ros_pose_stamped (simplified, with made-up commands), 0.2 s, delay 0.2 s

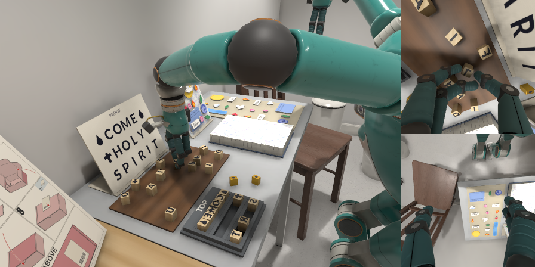R 328 -216 1043, 0 0 -100, 0 100 0, 126, tips 0 -75 146, 12 74 147, -12 74 147. L 563 319 811, 0 0 -100, 85 -53 0, 7, tips 0 19 145, 12 -20 146, -12 11 130. Base. Camera 195 842 1223, 43 -77 -47, -88 -47 -4
right_pose: {position: {x: 0.3276, y: -0.2159, z: 1.0433}, orientation: {x: 0.000, y: 1.000, z: -0.001, w: 0.001}}
right_gripper: {position: 0.1261}
right_thumb: {thumb_x: 0.0000, thumb_y: -0.0749, thumb_z: 0.1456}
right_index: {index_x: 0.0115, index_y: 0.0736, index_z: 0.1467}
right_middle: {middle_x: -0.0115, middle_y: 0.0736, middle_z: 0.1467}
left_pose: {position: {x: 0.5628, y: 0.3194, z: 0.8109}, orientation: {x: 0.875, y: 0.483, z: -0.001, w: 0.001}}
left_gripper: {position: 0.0068}
left_thumb: {thumb_x: 0.0000, thumb_y: 0.0194, thumb_z: 0.1453}
left_index: {index_x: 0.0115, index_y: -0.0196, index_z: 0.1464}
left_middle: {middle_x: -0.0115, middle_y: 0.0107, middle_z: 0.1298}
base: {forward: 0.0000, left: 0.0000, turn_left: 0.000}

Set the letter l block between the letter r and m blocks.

right_pose: {position: {x: 0.3278, y: -0.2158, z: 1.0431}, orientation: {x: 0.000, y: 1.000, z: -0.001, w: 0.001}}
left_pose: {position: {x: 0.5628, y: 0.3193, z: 0.8116}, orientation: {x: 0.876, y: 0.483, z: -0.001, w: 0.001}}
left_gripper: {position: 0.0005}
left_thumb: {thumb_x: 0.0000, thumb_y: 0.0154, thumb_z: 0.1463}
left_index: {index_x: 0.0115, index_y: -0.0153, index_z: 0.1466}
left_middle: {middle_x: -0.0115, middle_y: 0.0109, middle_z: 0.1298}
base: {forward: -0.0001, left: -0.0001, turn_left: 0.000}
